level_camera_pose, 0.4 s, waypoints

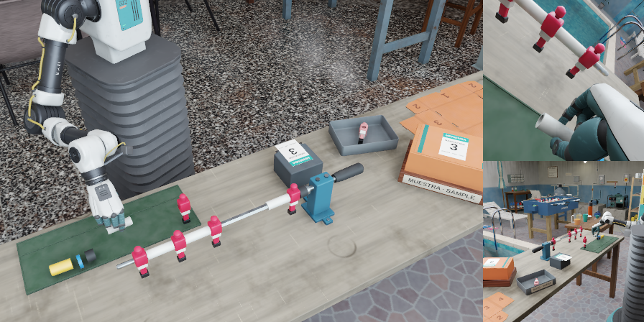R -356 975 831, 0 100 0, 49 0 -87, 8, tips 15 30 124, 16 63 125, 7 43 65, -9 41 58, -21 40 53. Base. Camera 1060, -1 67 74, 100 2 0
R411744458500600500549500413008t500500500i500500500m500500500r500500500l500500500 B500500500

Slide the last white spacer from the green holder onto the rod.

R404739435501600500548500412000t501513496i502486496m500501498l500501499
